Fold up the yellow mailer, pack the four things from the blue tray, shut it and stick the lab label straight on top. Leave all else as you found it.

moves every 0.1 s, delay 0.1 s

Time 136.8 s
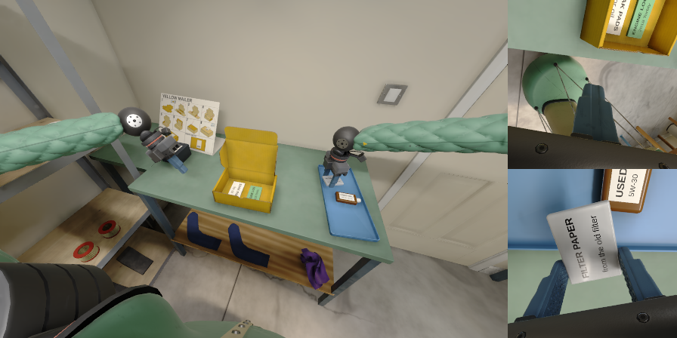C541 R579631377500600501514501401054e662526294 L436603363552584487582446480000e312554286 E517541

R458491467500464500500e489496512
R459490467500464500500e488496513
R459490466499464500500e486496515
R457490465499464500500e484496517
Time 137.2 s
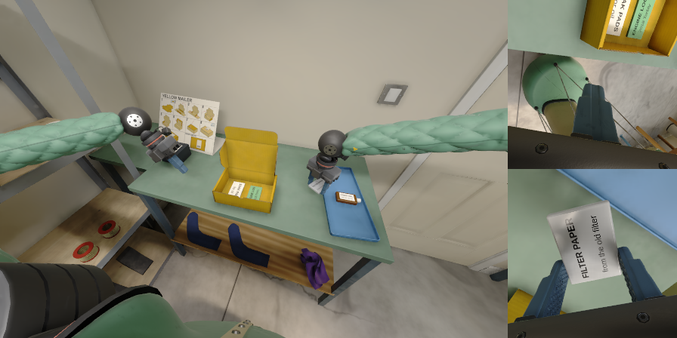C541 R561627362500600501564500423054e658523297 L436603363552584487582446480000e312554286 E517541

R454490468500466501500e477497522
R451491473500468501500e473497526
R447494483499475500500e463499534
R442496492499483500500e455502539
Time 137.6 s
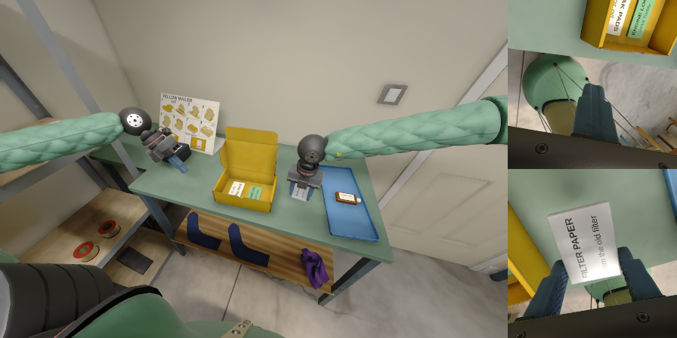C541 R539624350500600500594500465054e650520305 L436603363552584487582446480000e312554286 E517541

R441497503500491501500e451504539
R440498510e448506538
R442500516e445509536
R447503521e447513532
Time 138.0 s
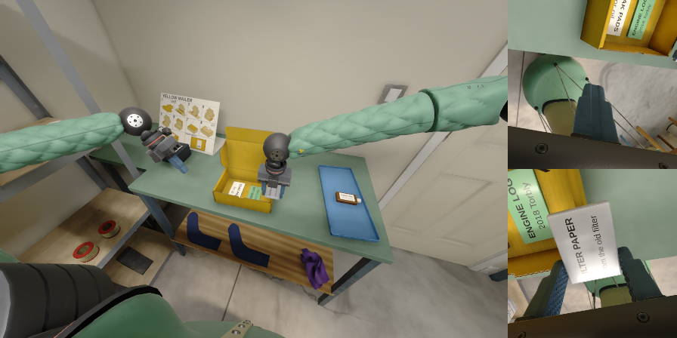C541 R513623353500600499597500476054e629520321 L436603363552584487582446480000e313554286 E517541

R462510531e458518525
R478521537
R492539526
R499551509501500500500
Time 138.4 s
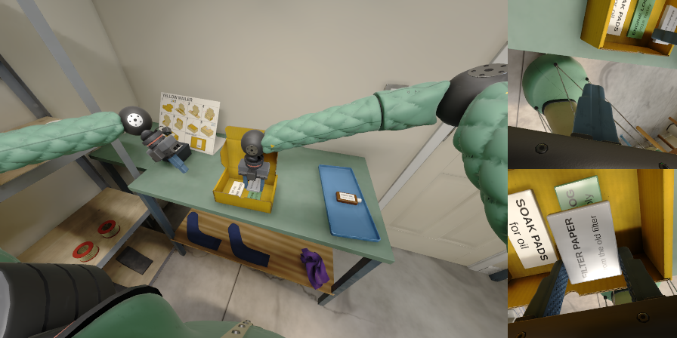C541 R499630366500600499597500476054e612526332 L437603363552584487582446480000e314554286 E517541

R502540500
R502521498e492514505
R502507498
hold
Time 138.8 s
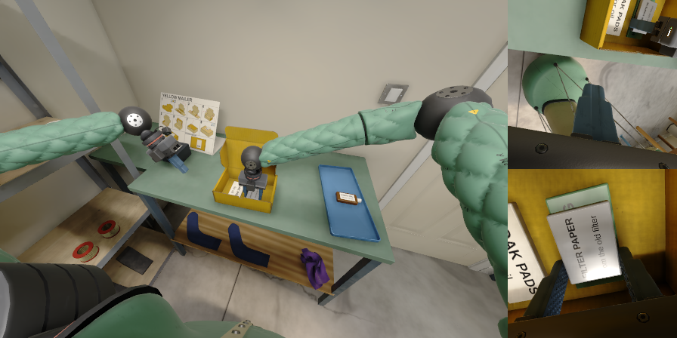C541 R498646367500600500597500476054e608536335 L436603363552584487582446480000e313554286 E517541

hold
hold
hold
hold
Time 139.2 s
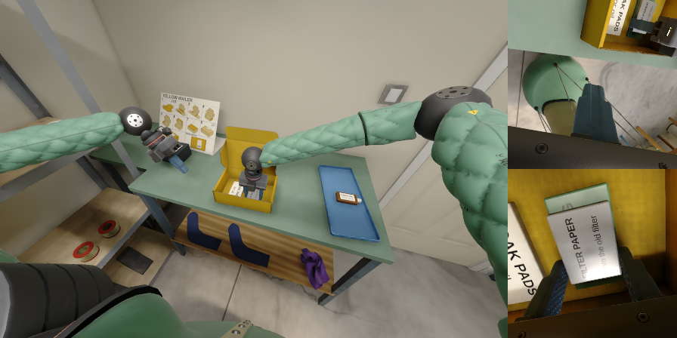C541 R499646367500600500597500476054e608536335 L436603363552584487582446480000e313554286 E517541

R500499499500500500510
R500499499500500500509
hold
hold
